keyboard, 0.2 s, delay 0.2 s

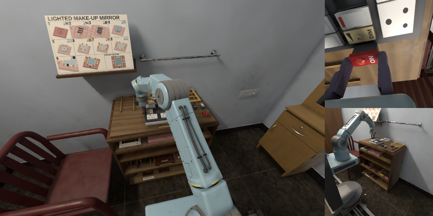R -126 552 637, -1 100 0, 19 0 -98, 44. Base. Head -11 40. Camera 1437, 0 64 77, 100 0 0

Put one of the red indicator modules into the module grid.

> d41 r3 s1 x9
